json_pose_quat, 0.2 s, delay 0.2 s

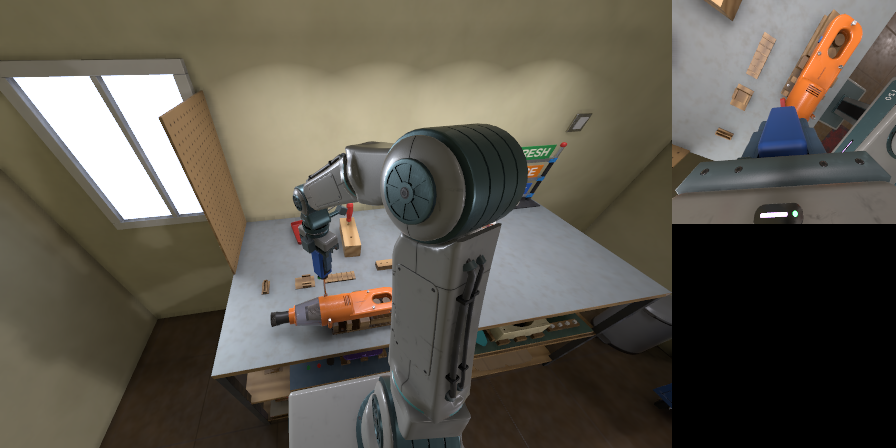R 442 103 1016, -4 -6 -100, -82 -57 7, 42. Base. Head -10 40. Camera 8 136 1528, 75 -13 -65, -17 -99 0
{"arm": {"position": [0.442, 0.103, 1.016], "rotation": [0.037, 0.885, -0.463, -0.002], "gripper": 0.042}, "base": [0.000, 0.000, 0.000], "head": [-0.171, 0.701]}

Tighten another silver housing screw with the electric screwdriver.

{"arm": {"position": [0.449, 0.104, 1.019], "rotation": [0.053, 0.886, -0.461, -0.012], "gripper": 0.032}, "head": [-0.172, 0.701]}
